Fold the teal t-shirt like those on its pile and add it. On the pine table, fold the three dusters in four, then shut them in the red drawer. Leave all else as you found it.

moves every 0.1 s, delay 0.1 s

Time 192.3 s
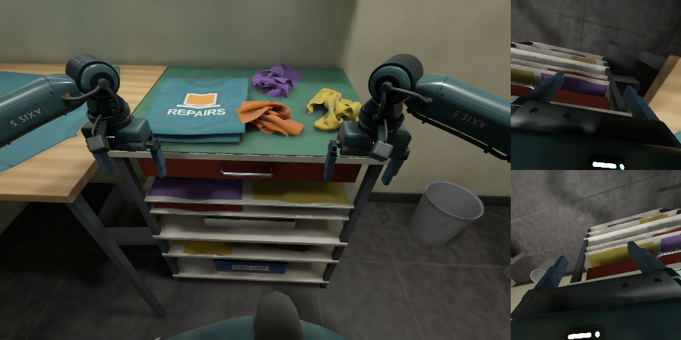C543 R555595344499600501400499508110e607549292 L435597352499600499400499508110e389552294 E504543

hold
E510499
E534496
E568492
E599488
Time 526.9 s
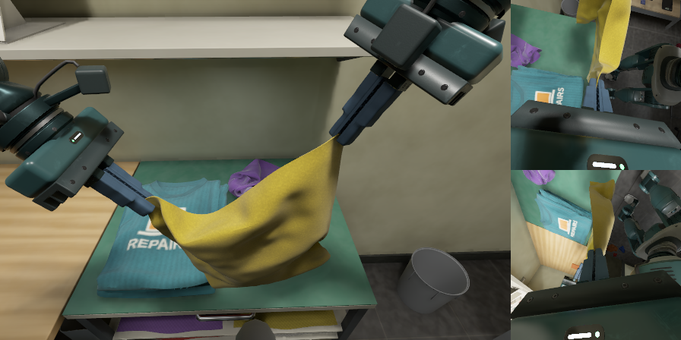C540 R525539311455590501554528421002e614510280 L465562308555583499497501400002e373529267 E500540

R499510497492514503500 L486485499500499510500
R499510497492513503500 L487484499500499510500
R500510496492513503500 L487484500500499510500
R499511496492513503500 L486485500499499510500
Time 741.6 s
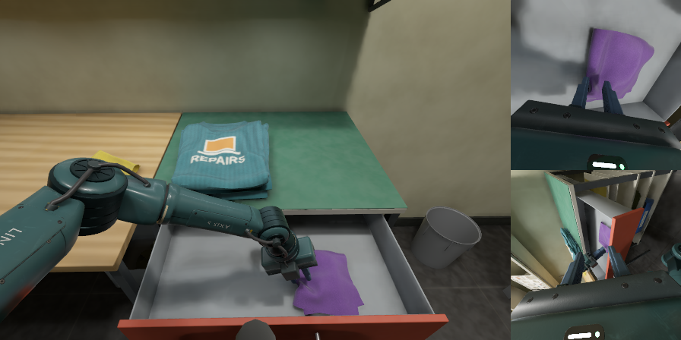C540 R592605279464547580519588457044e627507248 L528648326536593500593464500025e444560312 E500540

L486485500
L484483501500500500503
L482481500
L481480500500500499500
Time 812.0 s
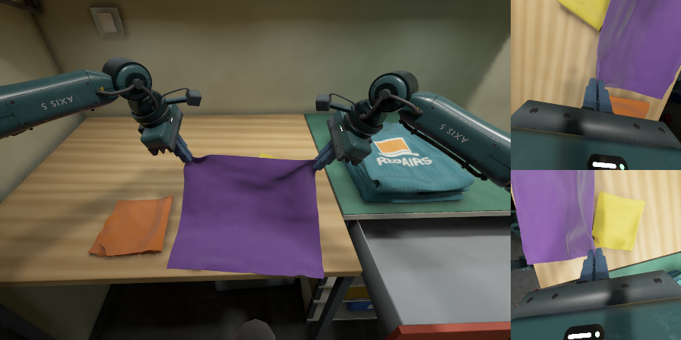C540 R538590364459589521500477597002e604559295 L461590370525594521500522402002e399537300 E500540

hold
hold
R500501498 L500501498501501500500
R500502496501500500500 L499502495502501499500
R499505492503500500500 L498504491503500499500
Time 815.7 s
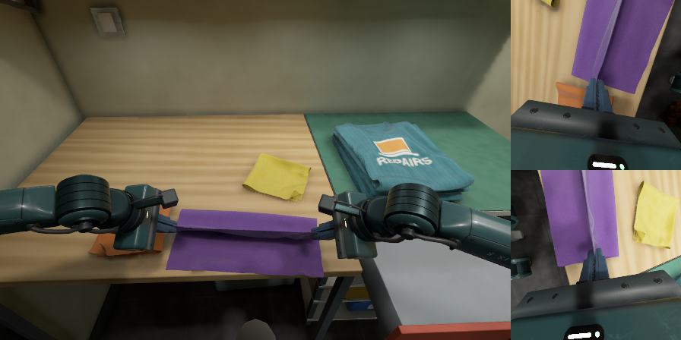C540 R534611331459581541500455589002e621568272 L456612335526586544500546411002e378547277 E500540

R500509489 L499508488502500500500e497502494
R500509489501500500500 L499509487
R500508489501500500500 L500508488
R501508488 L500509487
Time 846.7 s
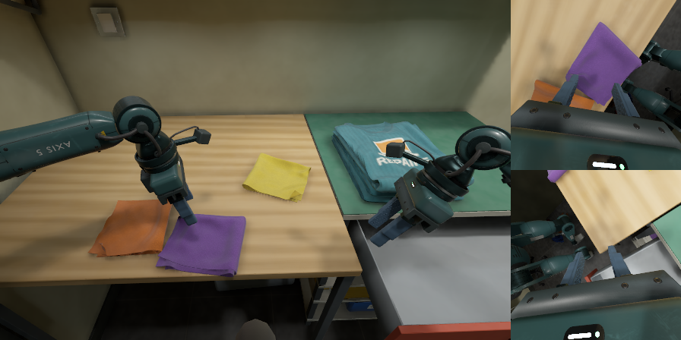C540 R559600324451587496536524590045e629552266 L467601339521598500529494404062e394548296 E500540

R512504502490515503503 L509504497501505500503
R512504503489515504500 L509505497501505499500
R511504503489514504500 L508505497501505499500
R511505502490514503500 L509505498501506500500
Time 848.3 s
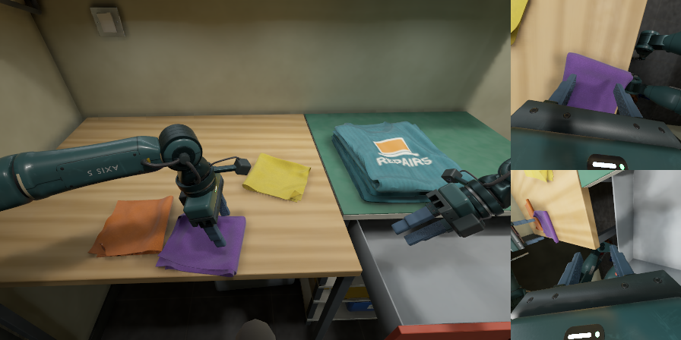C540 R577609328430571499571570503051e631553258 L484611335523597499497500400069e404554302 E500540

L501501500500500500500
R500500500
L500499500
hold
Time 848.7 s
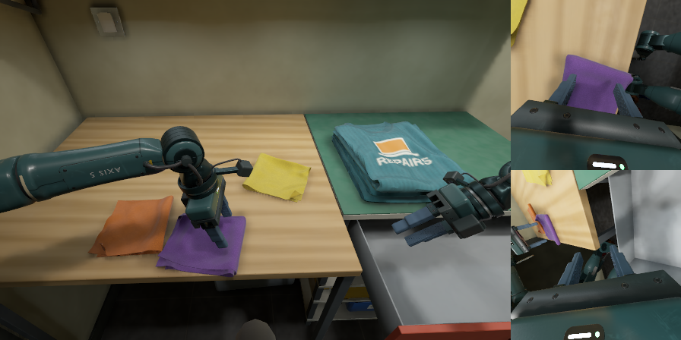C540 R578609329429571500571571500051e631553258 L484612335524597500496500400069e404555302 E500540

hold
L499502500500501500500
L497505500
L494509500500502500500
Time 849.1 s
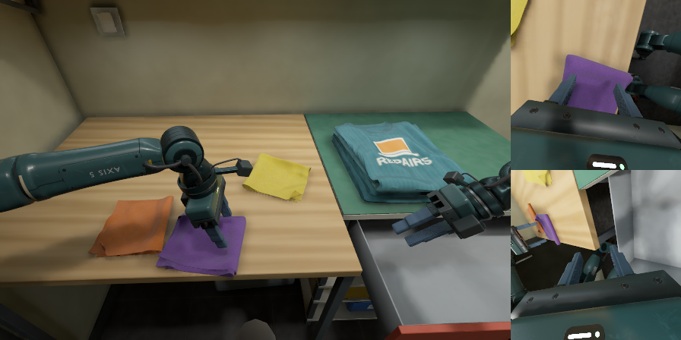C540 R578609329429571500571571500051e631553258 L484612335524597499496501400069e404555302 E500540

L492512500500503500500
L492512499500503500500
L494511499500503500500
L497510500
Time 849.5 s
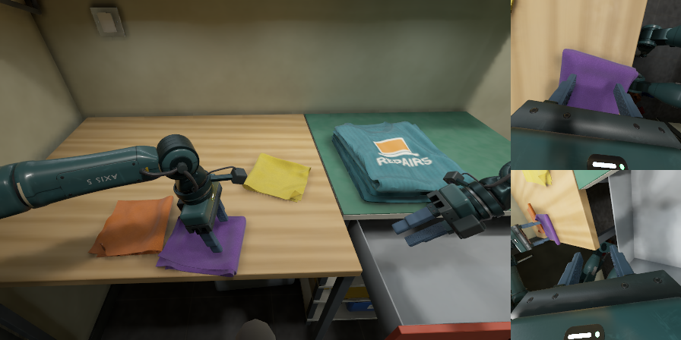C540 R578609329429571500571571500051e631553258 L481616335524597498492500400069e402556300 E500540

L498508500500501500500
L499507500
L500507500
L501506500
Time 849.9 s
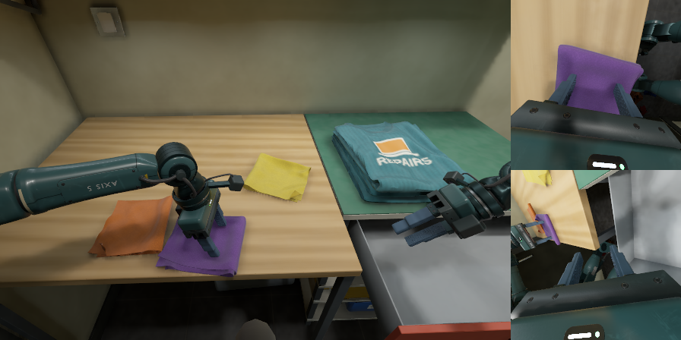C540 R578609329429571500571571500051e631553258 L480620335524597498490500401069e402558300 E500540

L500505500
L500503500
hold
hold
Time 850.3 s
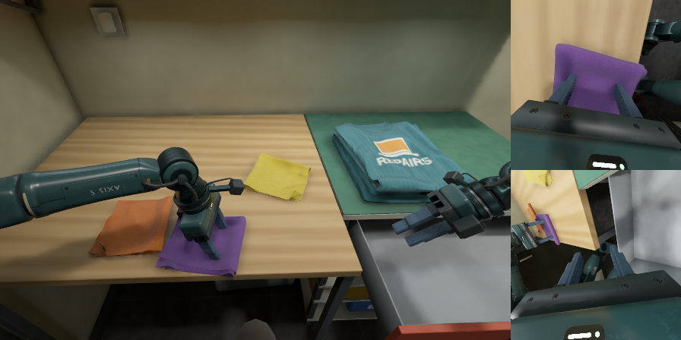C540 R578609329429571500571571500051e631553258 L480623335524597498490500401069e402559300 E500540

L500501500
L501502500
L502501500
L503501500
L506501500
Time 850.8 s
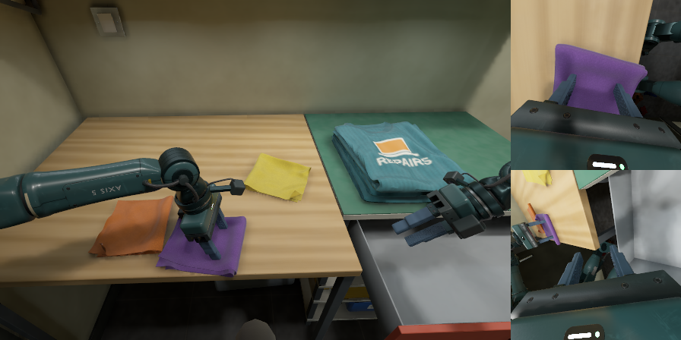C540 R578609329429571500571571500051e631553258 L481623335524597498490500401069e403559300 E500540

L508501500500499500500
L510501501
L512501501500499500500
L514501501
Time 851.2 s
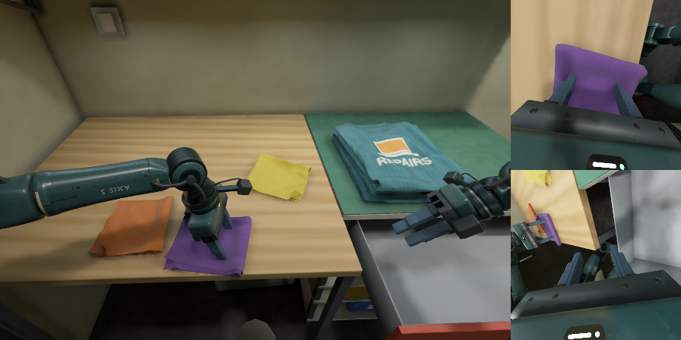C540 R578609329429571500571571500051e631553258 L485623335524597498491500400069e405560301 E500540

L516501501500499499500
L518501501
L519501501500499500500e515498508
Re501495500 L515501501
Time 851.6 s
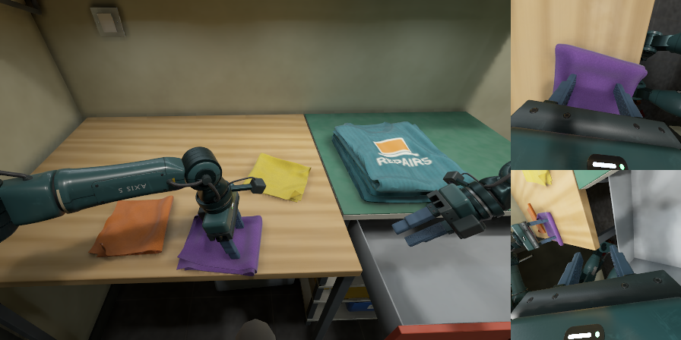C540 R578609329429571500571571500051e631553258 L492623335524597498492500400069e411561304 E500540

L510501501
hold
L502501500
hold
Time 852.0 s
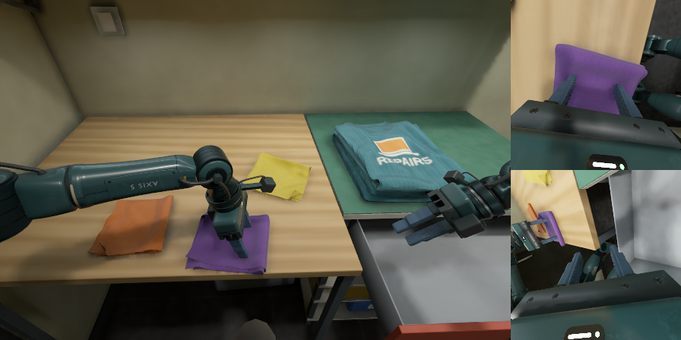C540 R577608329429571500571571500051e631551258 L495622336524597498493500400069e415560306 E500540

hold
L504501500
L510501500500499500500
L519501500
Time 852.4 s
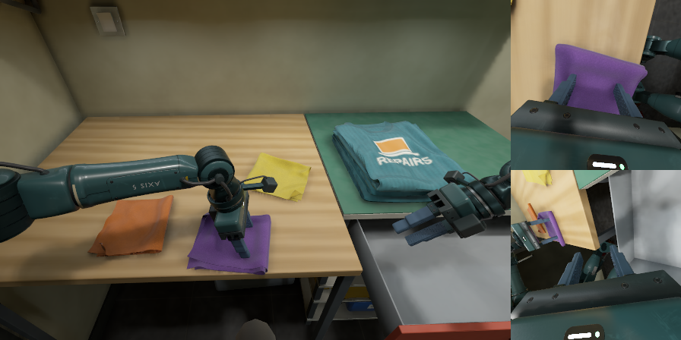C540 R578608329429571500571571500051e632552258 L497622336524597498493500400069e415560306 E500540

L526501500
L529501500500499500500
L529501501
L527501501500499499500
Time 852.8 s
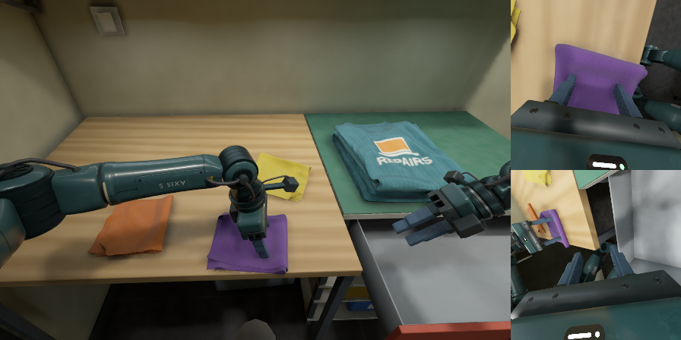C540 R578609329429571500571571500051e631552258 L508622336524597498494499400069e424560309 E500540

L526501501
L526501500501499500500
L526501500501499500500
L524501501500499500500
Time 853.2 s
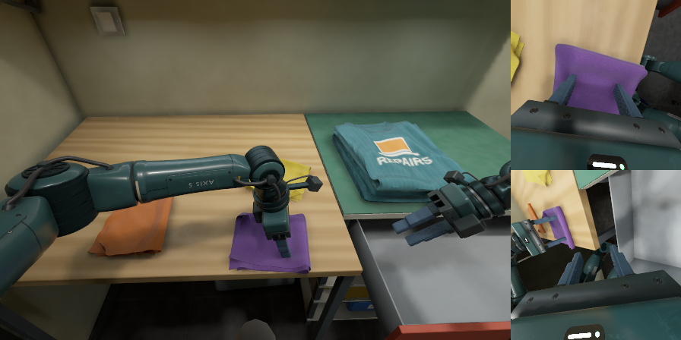C540 R578609329429571500571571500051e631552258 L519622336524597499495500400069e435561311 E500540

L523501501500498500500
L523501500
L522501500
L521501500500499499500
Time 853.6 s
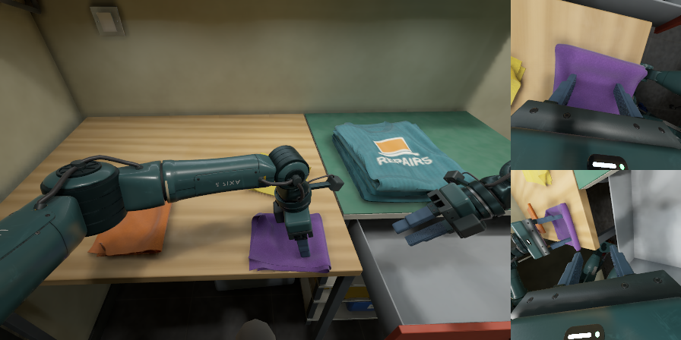C540 R578609329429571500571571500051e631552258 L529622336524597499497500400069e445561311 E500540

L520501500
L519501500500499500500
L518501500500499500500
L517501501
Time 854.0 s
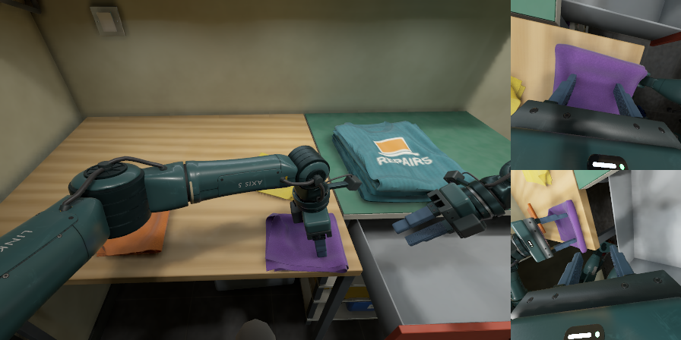C540 R578609329429571500571571500051e631552258 L537622336524597499499500400069e454561311 E500540

L516501501500499500500
L516501500
L515501500
L514501500
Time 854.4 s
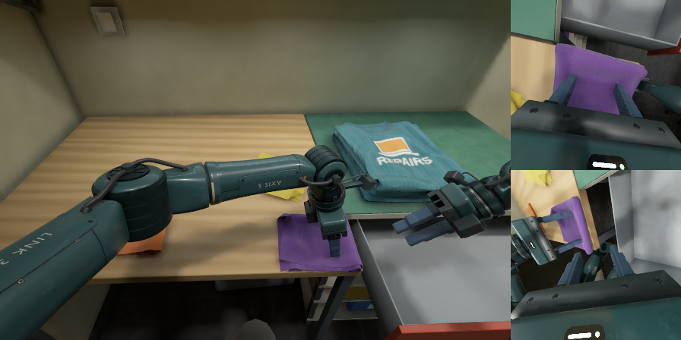C540 R578609329429571500571571500051e631552258 L544622336524597499500499400069e462561309 E500540

L513501500
L512501500
L511501499
L508501500
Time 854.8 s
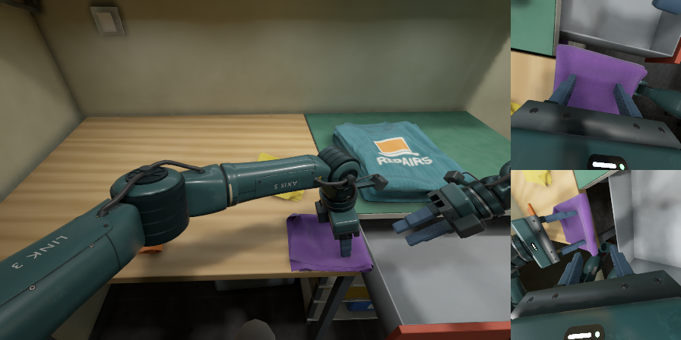C540 R578609329429571500571571500051e631552258 L550622336524597499500500400069e468560307 E500540

L505501500
hold
L501501500
hold
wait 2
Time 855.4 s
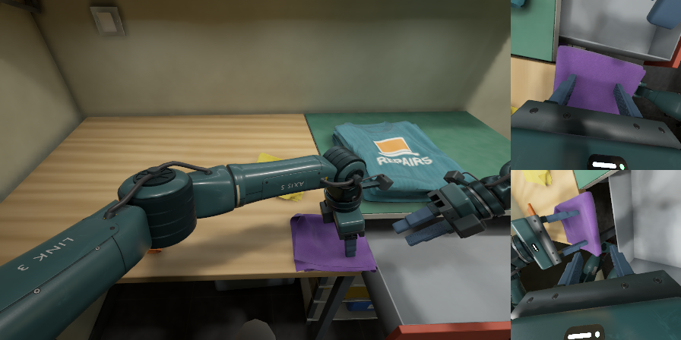C540 R578609329429571500571571500051e631552258 L552622336524597500500500400069e471560306 E500540

hold
R498501501 L500499500
R496503503500500501500 L500496500
R494506505500500503500 L500492500
R491509506500500504504 L499489500
R491509506500500504500 L498487501
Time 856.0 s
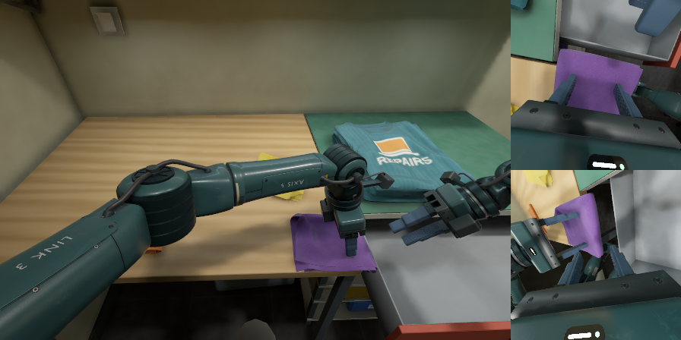C540 R576610330428569500569572500051e631553260 L552621336524597500500500400069e470559307 E500540

R492508505500500504500 L497487501500500500503
R493508504500501504500 L493488500
R494508503500500503500 L486488501
R495508503500500503500 L478487502500499500500
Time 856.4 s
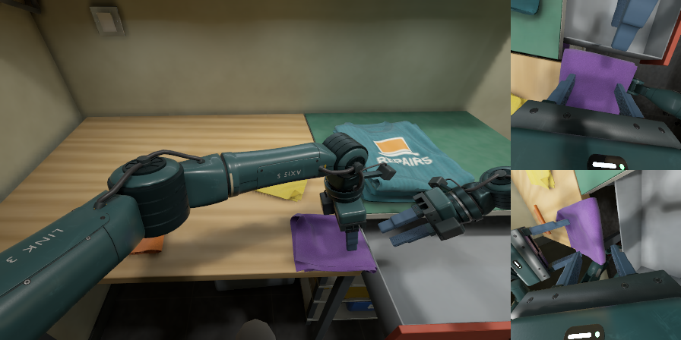C540 R572614332424564500564576500055e629556263 L550615336524597500500500400072e467557308 E500540

R496509503500500503500 L471487503
R496509503500500503500 L465487504
R496508502500500503503 L461487504500500501503
R496508501500500503500 L457488504
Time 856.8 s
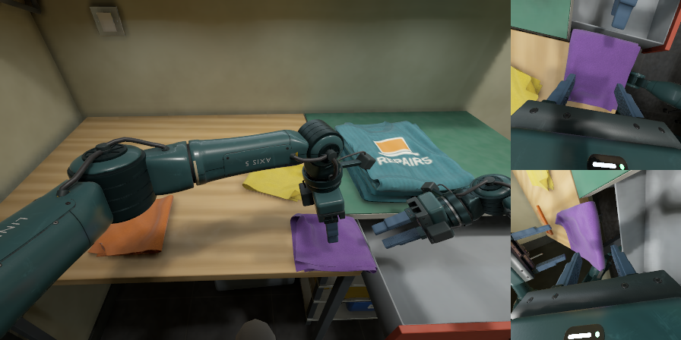C540 R570618333421561500561579500055e627559265 L538609338524597500501500400072e454554312 E500540

R496507501500500503500 L454489504
R496505502500500503500 L453490504499500501500
R496505501500500503500 L454492504
R495504501500501504500 L456495504
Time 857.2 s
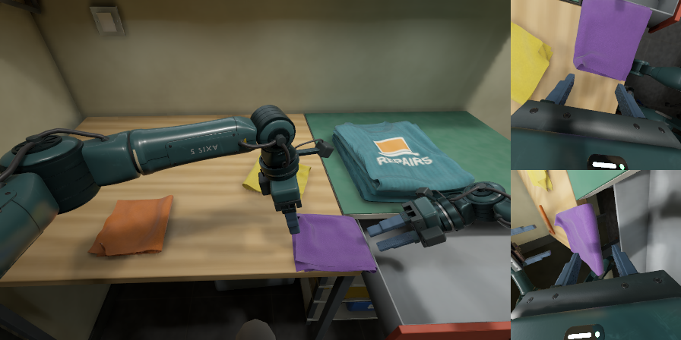C540 R569621334418557500557582500058e626562266 L518604339523597500501500400075e435552313 E500540

R495503501501501503500 L458497504500499501503
R495502500500500502500 L460499504
R494501500 L462500504499499501503
R494501500 L463501504
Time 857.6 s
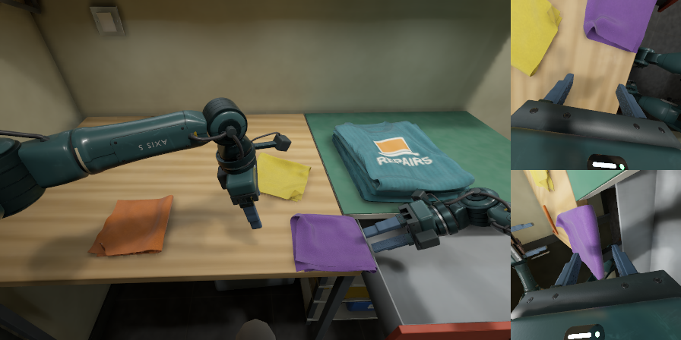C540 R566622334415553500553585500058e625564267 L499602341523597501502500400078e419551309 E500540

R493501499 L464500503
R493501500 L463500504
R493500500 L463501504500499500500
R492500500 L462501504
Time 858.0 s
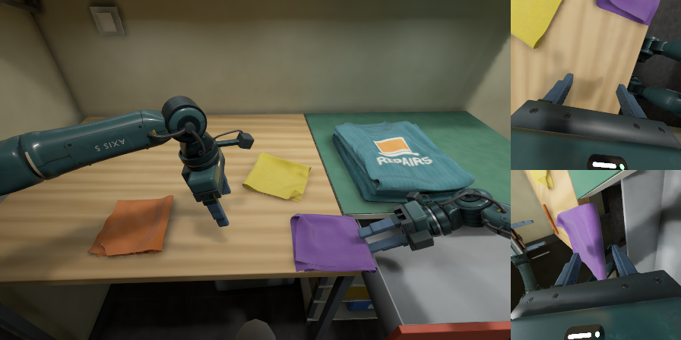C540 R563623334415553500553585499058e625564268 L482602343522598500502499400079e406551304 E500540

R492501500 L462501503500499501504
R492501500 L462501504
R492501500 L462502504
R491500500 L462502504499499501500
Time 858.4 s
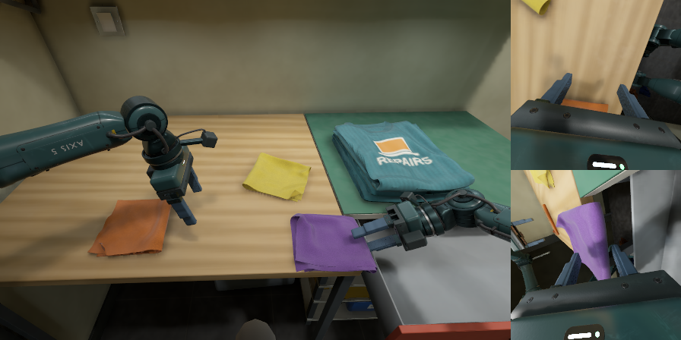C540 R560623334415553500553585499058e624565268 L466603344522598500504500400083e396550297 E500540

R490500500 L464502503
R493500500 L473501503
R496500500 L484501502
L493501501
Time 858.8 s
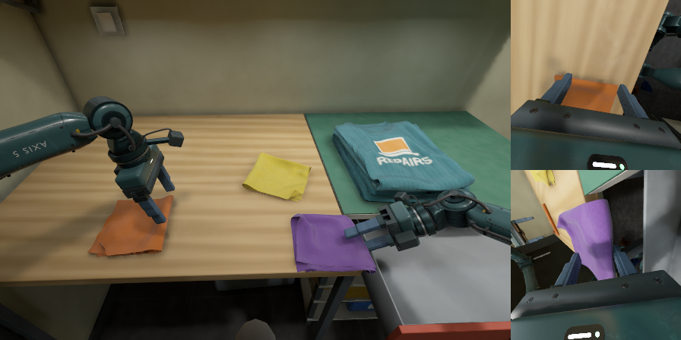C540 R556623334415553500553585500058e624565269 L451603346521598500505499400083e389550291 E500540

hold
hold
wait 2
R500499500500500500493
hold
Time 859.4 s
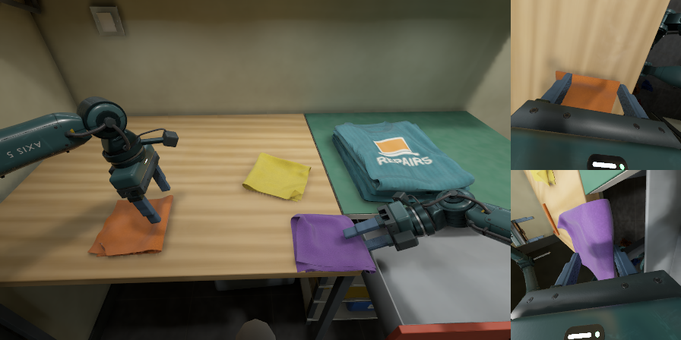C540 R556623334415553500553585499058e623566269 L449604346521598500505499400083e388550290 E500540

R501498500501500500492
hold
R501499500500500500494
hold
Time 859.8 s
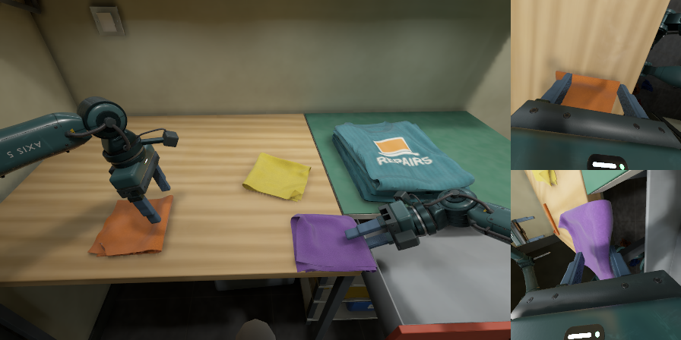C540 R556622334415553501553585500045e624565269 L449604346521598500505499400083e388550290 E500540

R501499500500500500494
R501499500
R501498500500500500494
hold
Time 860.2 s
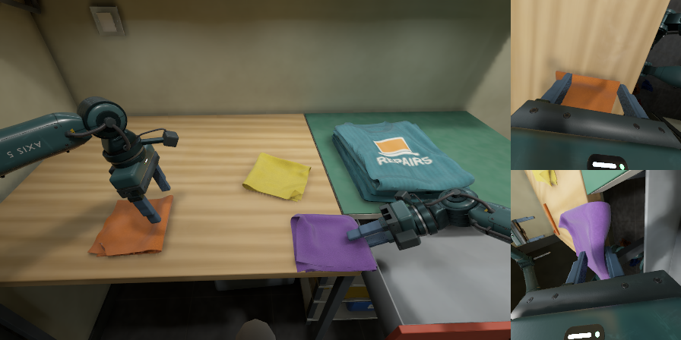C540 R557622334415553501553585500033e624565269 L449604346521598500505499400083e388550290 E500540

R501499500500499500494
hold
R500500500500500500492
hold
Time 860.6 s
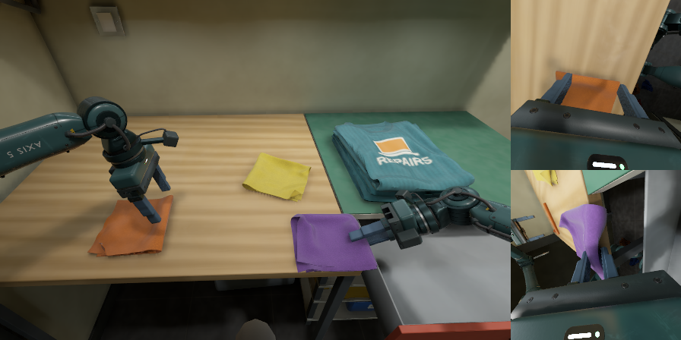C540 R557621334415553500553585500021e624565269 L449604346521598500505499400083e388550290 E500540

R500500500500500500494
R501501500
R501502500500500500494
R501502500500500500494
